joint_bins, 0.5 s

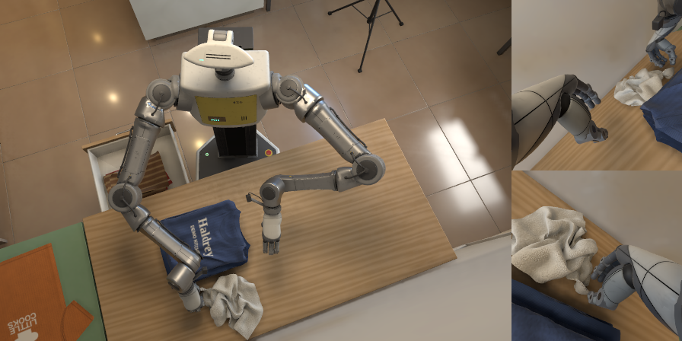R joints 68 36 -79 73 63 -55 43, 768 -146 865, -23 -6 -97, 94 25 -24, 27, tips 15 30 133, 24 72 135, 6 76 135, -11 76 132. L joints 77 59 -102 134 13 -79 113, 587 139 1001, 26 0 -97, -97 0 -26, 53, tips 13 -16 134, 25 -86 135, 6 -85 136, -11 -86 131. Torso joints 774. Base. Camera 804 83 2459, -33 1 -94, 3 100 0

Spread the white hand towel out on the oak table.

121 121 126 117 124 136 124 84 128 124 129 128 132 128 128 128 128 128 128 128 128 128 128 128 128 128 128 131 128 128 128 128 128 128 128 128 128 128 128 128 128 128 128 128
